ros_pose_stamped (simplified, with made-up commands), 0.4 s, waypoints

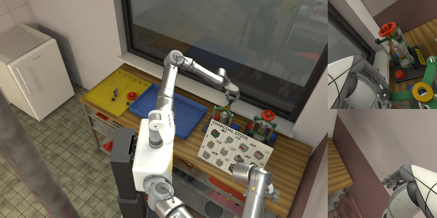R 533 -177 1255, 0 0 -100, 100 0 0, 104, tips 9 -10 133, 25 112 135, 6 113 135, -11 113 131. L 519 629 1038, 0 1 -100, -100 9 0, 21, tips 15 -31 134, 25 -69 135, 6 -68 134, -11 -44 64. Base. Camera 160 -739 2407, -6 67 -74, 100 8 -1
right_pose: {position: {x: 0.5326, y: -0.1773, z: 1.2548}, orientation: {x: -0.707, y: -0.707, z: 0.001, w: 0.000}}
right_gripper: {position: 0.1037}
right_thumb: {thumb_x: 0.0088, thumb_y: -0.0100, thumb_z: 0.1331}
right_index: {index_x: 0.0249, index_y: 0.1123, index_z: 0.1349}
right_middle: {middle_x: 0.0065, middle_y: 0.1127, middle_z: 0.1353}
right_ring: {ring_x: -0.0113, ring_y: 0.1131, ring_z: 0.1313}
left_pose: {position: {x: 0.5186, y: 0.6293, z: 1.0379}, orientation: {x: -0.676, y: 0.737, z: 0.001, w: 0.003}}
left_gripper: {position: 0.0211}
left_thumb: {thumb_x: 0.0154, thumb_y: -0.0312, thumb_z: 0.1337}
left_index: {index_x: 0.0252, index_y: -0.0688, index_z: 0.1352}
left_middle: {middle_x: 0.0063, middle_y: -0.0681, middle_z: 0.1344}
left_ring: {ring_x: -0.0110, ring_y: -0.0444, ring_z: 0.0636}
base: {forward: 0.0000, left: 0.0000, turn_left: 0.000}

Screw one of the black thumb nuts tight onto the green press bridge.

right_pose: {position: {x: 0.5328, y: -0.1761, z: 1.2549}, orientation: {x: -0.707, y: -0.707, z: 0.001, w: 0.000}}
right_thumb: {thumb_x: 0.0088, thumb_y: -0.0099, thumb_z: 0.1331}
right_middle: {middle_x: 0.0065, middle_y: 0.1127, middle_z: 0.1354}
right_ring: {ring_x: -0.0114, ring_y: 0.1130, ring_z: 0.1314}
left_pose: {position: {x: 0.5189, y: 0.6285, z: 1.0383}, orientation: {x: -0.384, y: 0.923, z: 0.002, w: 0.000}}
left_gripper: {position: 0.0058}
left_thumb: {thumb_x: 0.0165, thumb_y: -0.0439, thumb_z: 0.1302}
left_index: {index_x: 0.0245, index_y: -0.0632, index_z: 0.1338}
left_middle: {middle_x: 0.0063, middle_y: -0.0649, middle_z: 0.1334}
left_ring: {ring_x: -0.0110, ring_y: -0.0465, ring_z: 0.0602}
